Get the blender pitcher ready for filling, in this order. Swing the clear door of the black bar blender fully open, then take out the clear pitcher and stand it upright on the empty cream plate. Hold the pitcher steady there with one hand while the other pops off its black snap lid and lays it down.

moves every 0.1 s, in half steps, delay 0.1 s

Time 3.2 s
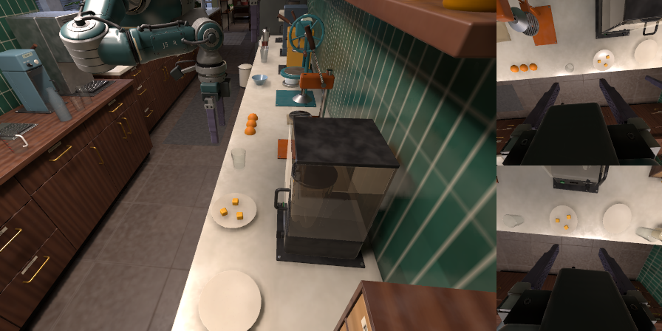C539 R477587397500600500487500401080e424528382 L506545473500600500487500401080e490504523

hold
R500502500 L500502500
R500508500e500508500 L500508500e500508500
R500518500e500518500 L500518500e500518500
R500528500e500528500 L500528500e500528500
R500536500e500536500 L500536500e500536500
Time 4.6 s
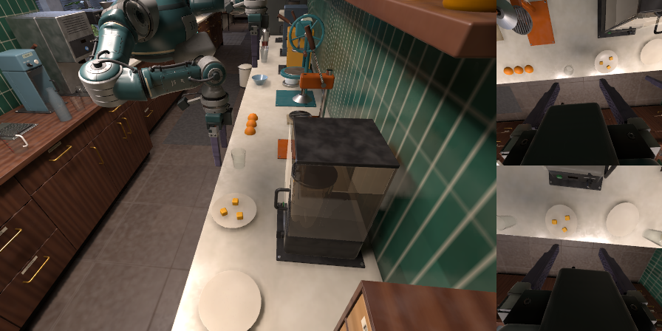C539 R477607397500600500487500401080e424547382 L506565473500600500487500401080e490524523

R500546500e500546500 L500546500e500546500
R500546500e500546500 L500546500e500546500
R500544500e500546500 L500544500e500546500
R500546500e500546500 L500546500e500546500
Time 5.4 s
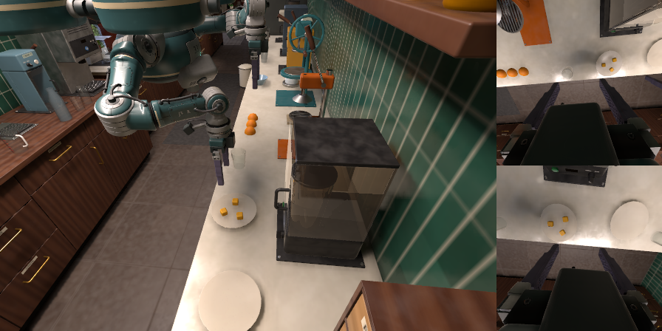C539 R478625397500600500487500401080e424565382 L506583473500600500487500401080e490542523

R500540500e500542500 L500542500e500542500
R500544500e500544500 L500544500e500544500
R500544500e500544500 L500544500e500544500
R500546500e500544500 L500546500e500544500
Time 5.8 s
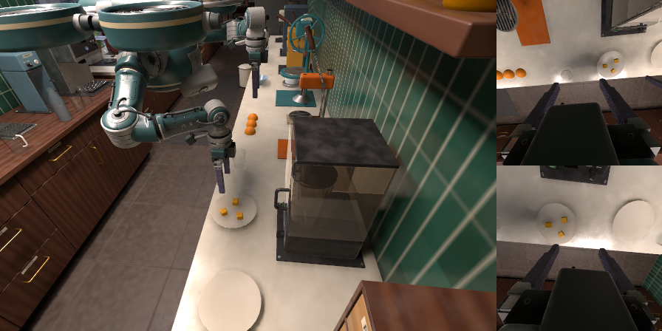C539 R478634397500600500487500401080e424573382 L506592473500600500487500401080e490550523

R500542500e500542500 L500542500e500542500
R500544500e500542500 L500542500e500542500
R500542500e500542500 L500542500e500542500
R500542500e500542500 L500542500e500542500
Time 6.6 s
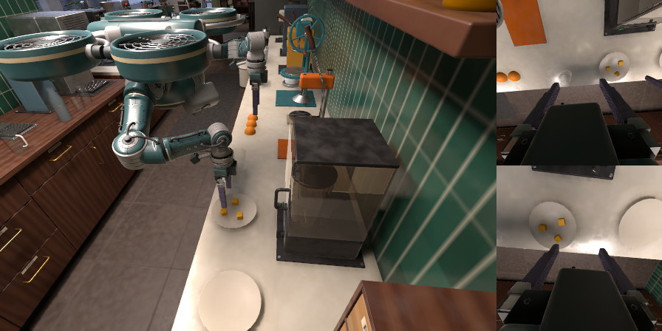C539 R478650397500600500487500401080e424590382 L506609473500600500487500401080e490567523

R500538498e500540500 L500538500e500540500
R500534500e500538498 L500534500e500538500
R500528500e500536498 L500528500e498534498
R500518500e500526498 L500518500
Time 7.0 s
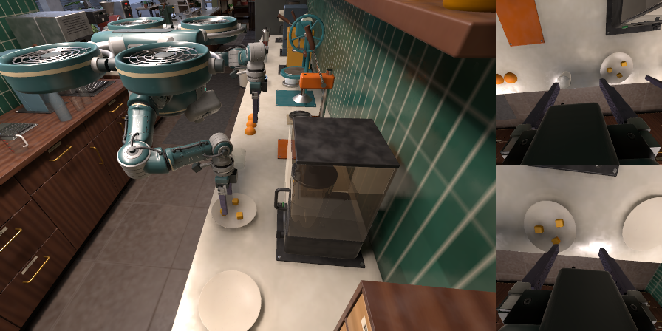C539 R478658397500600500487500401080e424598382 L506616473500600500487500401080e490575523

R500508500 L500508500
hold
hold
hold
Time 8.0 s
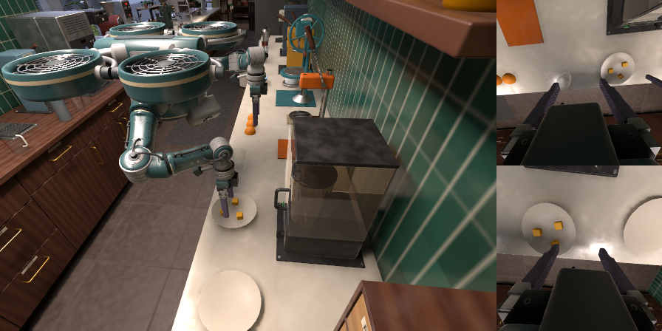C539 R479661396503600500486500401080e424601382 L506619473500600500487500401080e490578523

R601506440496532455500e502554524
R597510411493544451500e497560530
R576520385491552453500e490566537
R540534363486560458500e485570545
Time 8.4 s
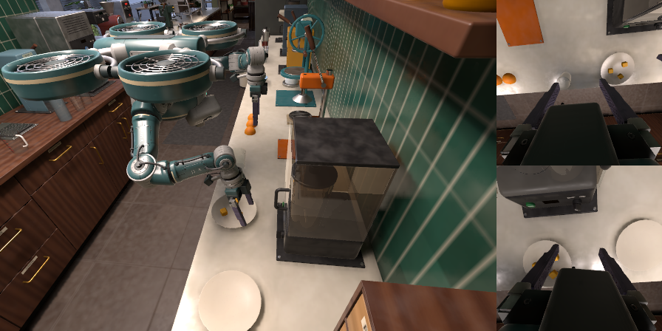C539 R497662386528596495467505406080e425611386 L506619473500600500487500401080e490578523

R493554351485564468500e477568550
R445572352484564480500e473564552
R407586370483558492500e471556551
R386588396484550502500e471548549
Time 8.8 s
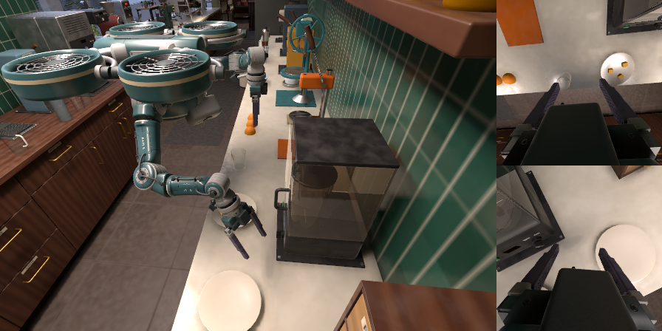C539 R499671359542587473434509426080e422623395 L506619473500600500487500401080e490578523

R387578426487540509500e476536542
R408560453491530509500e483526532
R442536474495518506500e490514519
hold
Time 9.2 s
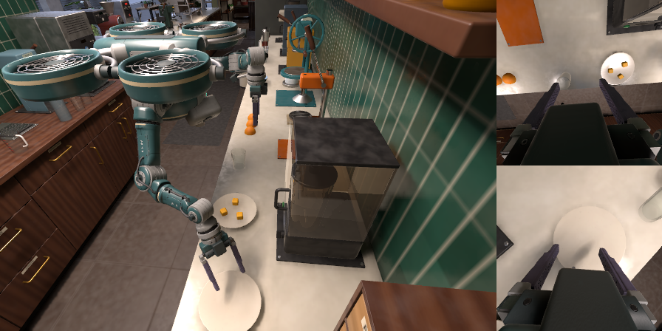C539 R478686343530585456416502446080e417631403 L506619473500600500487500401080e490578523

R494502497
hold
hold
R500512496498500500460
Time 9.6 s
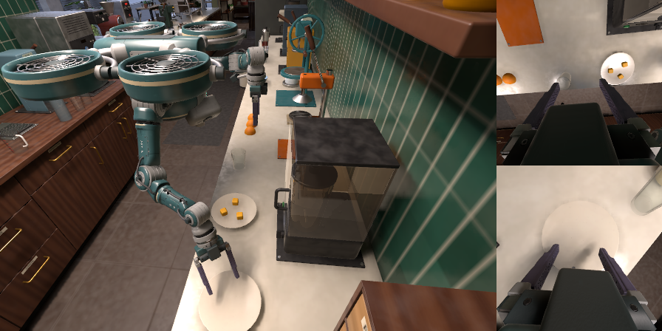C539 R475688342527585455414500449080e416631404 L506619473500600500487500401080e490578523

R503522494
R505530492500500502500
R507530491
R505526490
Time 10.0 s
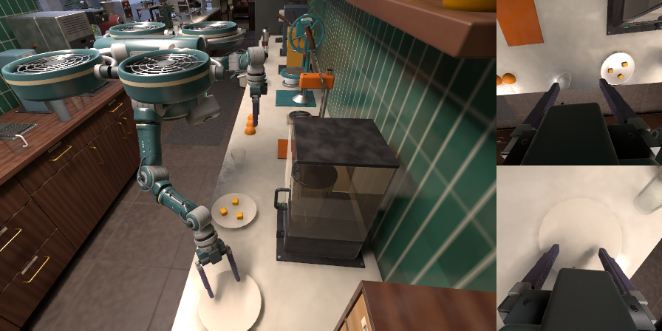C539 R476692340527585454414500449075e418631404 L506619473500600500487500401080e490578523

R503520494
hold
hold
R500500500
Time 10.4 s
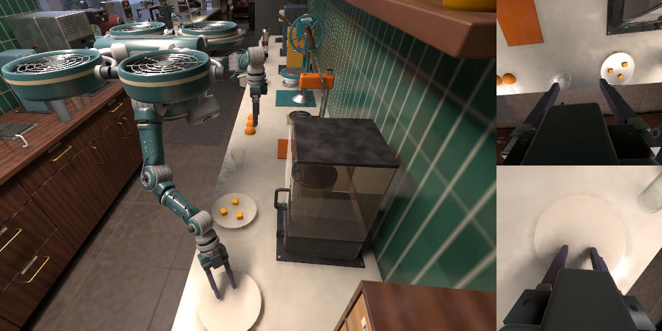C539 R476696339526585454414499449040e421631404 L506619473500600500487500401080e490578523

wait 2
R500502500
R500506500
R500508500
R500508500
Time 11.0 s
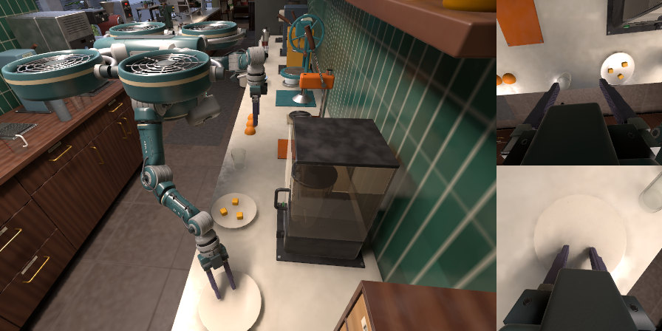C539 R476696339527585454414500449040e422631404 L506619473500600500487500401080e490578523

R500508504
R497508510
R492508523
R486508537
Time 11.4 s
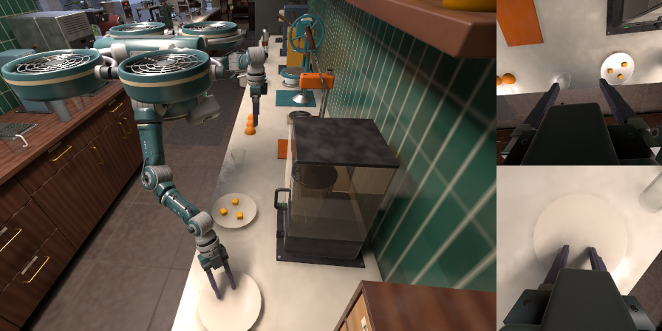C539 R476697340527584454414500449040e421631404 L506619473500600500487500401080e490578523

R479508550
R476510560
R473510568
R470510573
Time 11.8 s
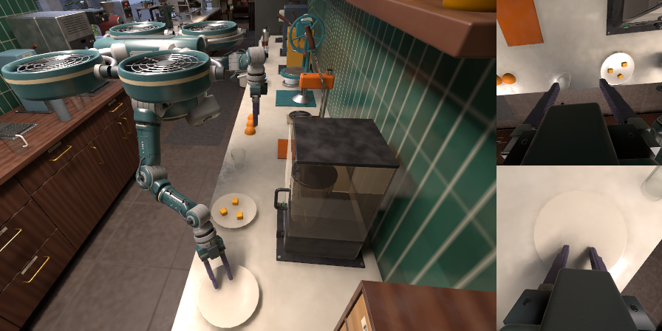C539 R473697348527584454414500449040e415635409 L506619473500600500487500401080e490578523

R468510577
R466512575502500502500
R466512575
R466512575
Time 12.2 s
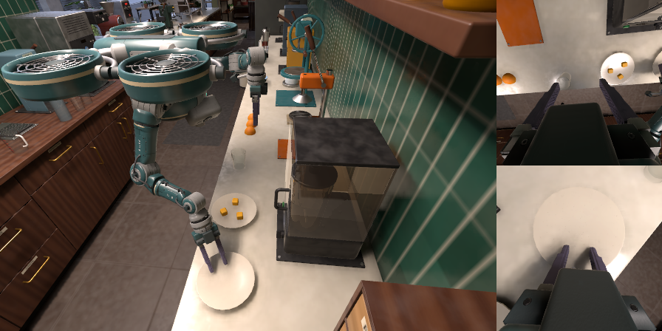C539 R468696362528584453414500449040e406637418 L506619473500600500487500401080e490578523

R468512575
R470510573
R473510570
R474508558
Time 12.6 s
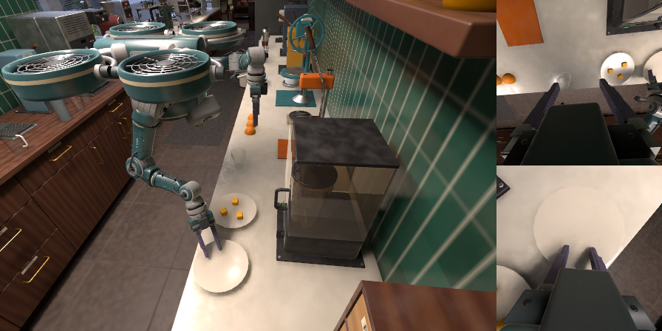C539 R463696375528584453414500449040e398638429 L506619473500600500487500401080e490578523

R479508546
R484508535
R490508523
hold
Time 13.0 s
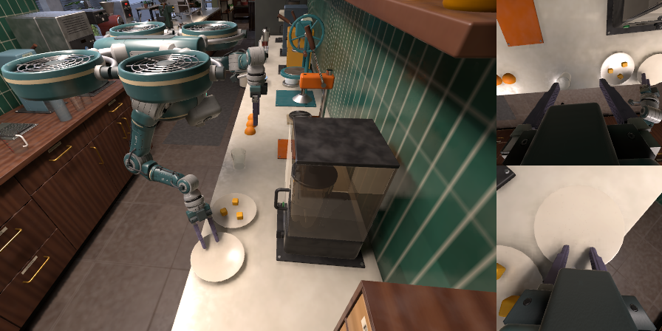C539 R460696383528584453414500449040e394637435 L506619473500600500487500401080e490578523

R493510511
hold
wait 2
R491510513
R484510520
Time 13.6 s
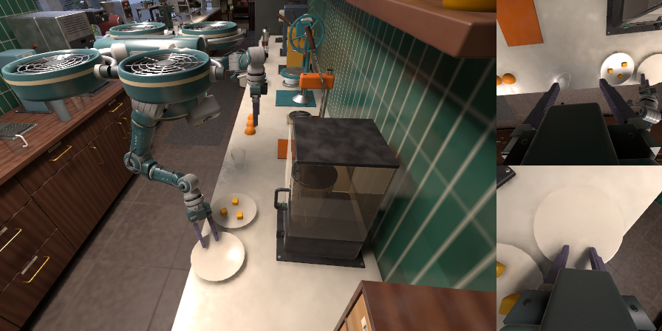C539 R460696383528584453414500449040e394637436 L506619473500600500487500401080e490578523

R475510528
R473510529
R475510528
R479510524
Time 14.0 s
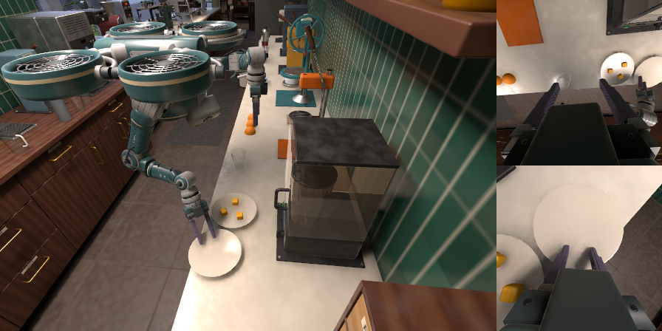C539 R456696387527584453414499449040e391636439 L506619473500600500487500401080e490578523

R486510515
hold
hold
R495492506502502502505
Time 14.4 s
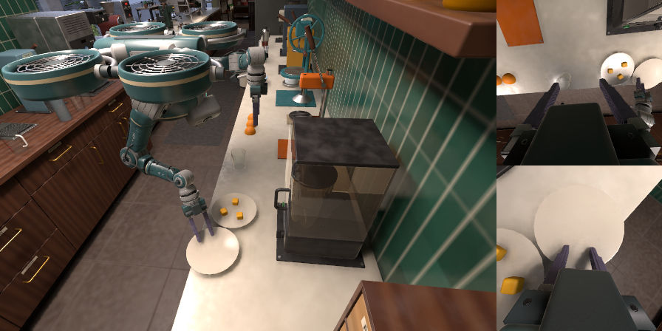C539 R455696389528584453414500449040e389635442 L506619473500600500487500401080e490578523

R500472502502500502500
R519442494498492500500
R538424484494484497500
R556420484493476493500
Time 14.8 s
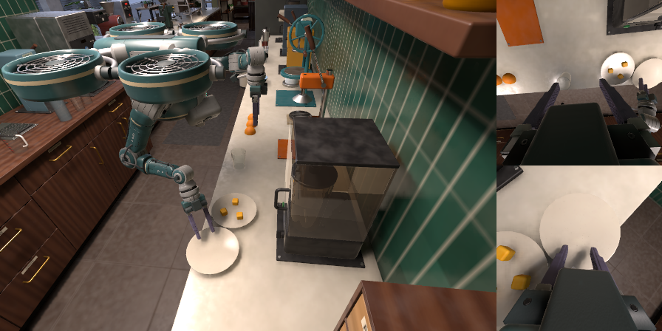C539 R457689389529584454416499446045e389635441 L506619473500600500487500401080e490578523

R568422481489470491500
R574424481487466489500
R574424483487464489500
R574420483489464487500e518490425
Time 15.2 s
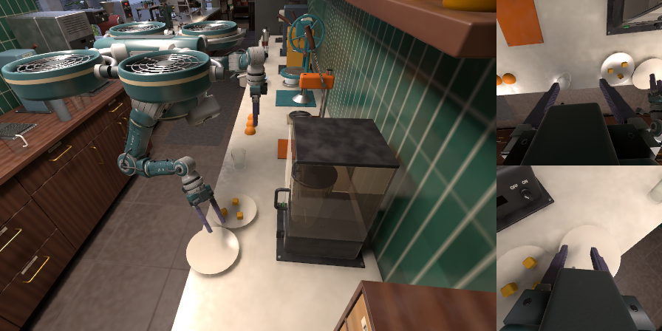C539 R470673385543578455428499430045e391635431 L506619473500600500487500401080e490578523

R572418485491466487500
R572416485491466487500
R572414487491464485500
R572412487491464485500
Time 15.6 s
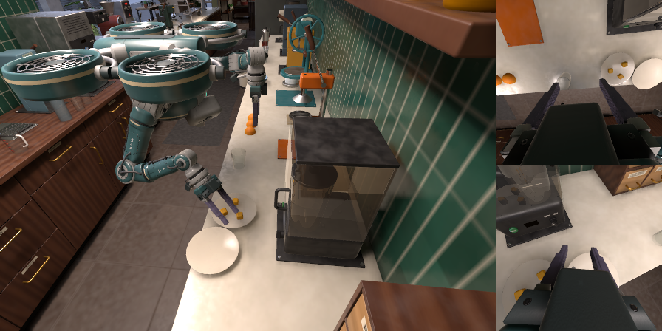C539 R484657382559571462446499416045e396633417 L506619473500600500487500401080e490578523

R569410489492466483500
R567410489494466483500
R563414490495468485500
R555424491495472487500
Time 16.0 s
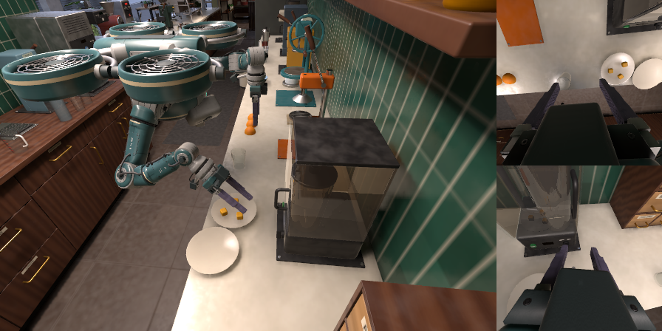C539 R497640380573563475468500405045e403628403 L506619473500600500487500401080e490578523

R547436495497476488500
R535452495499482490500
R522468496499488494500
R512484499498494496500
